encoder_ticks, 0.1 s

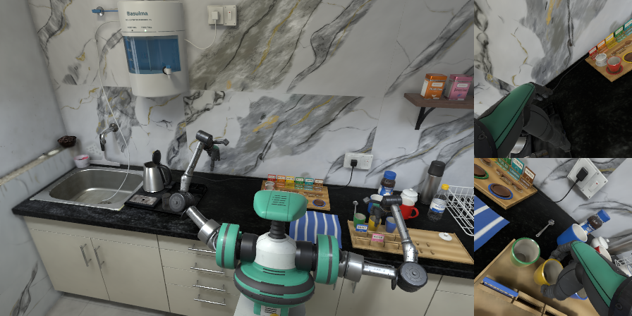R joints 121 102 -73 110 92 -79 9, 478 -480 69, 0 0 -100, 100 -2 0, 50, tips 15 11 125, 24 76 126, 6 77 126, -10 40 66, -21 39 59. L joints 145 61 -61 84 85 -116 22, 491 365 308, 0 0 -100, -100 0 0, 96, tips 15 12 123, 21 -106 124, 4 -106 125, -13 -107 122, -28 -104 102. Torso joints 85. Base. Camera -796 -23 1010, 88 18 -45, 20 -98 -1
3422,3208,1219,3297,3089,1148,2156,50,15,11,125,24,76,126,6,77,126,-10,40,66,-21,39,59,3697,2740,1351,3006,3020,733,2298,96,15,12,123,21,-106,124,4,-106,125,-13,-107,122,-28,-104,102,85,0,0,2048

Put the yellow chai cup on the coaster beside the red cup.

3422,3208,1219,3298,3090,1148,2156,35,15,16,124,24,74,125,6,74,125,-10,40,66,-21,39,59,3697,2741,1351,3006,3020,733,2298,96,15,12,123,21,-106,124,4,-106,125,-13,-107,122,-28,-104,102,85,0,0,2048
